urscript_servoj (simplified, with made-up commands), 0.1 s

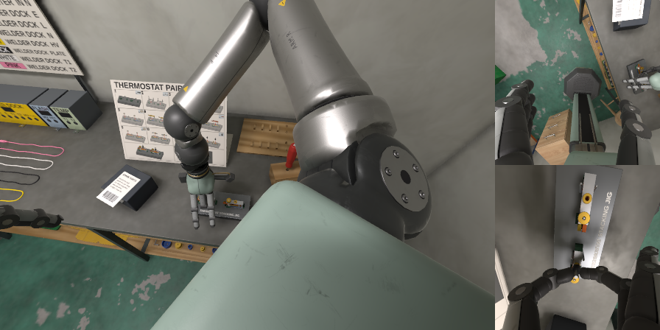R joints -62 140 39 129 -52 -2 37, 400 -228 59, 1 0 -100, -67 74 0, 7, tips 0 -14 129, 23 96 135, 0 10 130, -23 98 132. L joints 145 28 -110 121 -71 45 -88, 398 103 361, 0 0 -100, 0 -100 0, 126, tips 0 76 145, 23 -74 147, 0 -74 147, -23 -74 147. Torso joints 739. Base. Head -52 52. Camera 100 -60 638, 38 -48 -79, -79 -62 0
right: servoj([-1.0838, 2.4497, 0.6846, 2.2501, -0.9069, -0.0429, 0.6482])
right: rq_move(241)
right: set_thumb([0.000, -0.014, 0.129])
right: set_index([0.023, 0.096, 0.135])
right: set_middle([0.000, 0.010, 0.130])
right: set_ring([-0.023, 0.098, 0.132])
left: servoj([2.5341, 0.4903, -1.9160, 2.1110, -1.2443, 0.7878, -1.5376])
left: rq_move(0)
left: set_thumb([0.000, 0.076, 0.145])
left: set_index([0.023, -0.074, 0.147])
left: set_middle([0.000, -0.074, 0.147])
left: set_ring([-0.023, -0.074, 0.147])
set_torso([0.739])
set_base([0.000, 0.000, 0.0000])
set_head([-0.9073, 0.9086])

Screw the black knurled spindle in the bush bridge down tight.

right: servoj([-1.1042, 2.4374, 0.7153, 2.2478, -0.9381, -0.0473, 1.0728])
right: rq_move(255)
right: set_thumb([0.000, -0.011, 0.128])
right: set_index([0.023, 0.097, 0.134])
right: set_middle([0.000, 0.006, 0.128])
right: set_ring([-0.023, 0.093, 0.136])
left: servoj([2.5357, 0.4892, -1.9156, 2.1090, -1.2456, 0.7904, -1.5389])
set_torso([0.738])
set_base([0.000, 0.000, -0.0002])
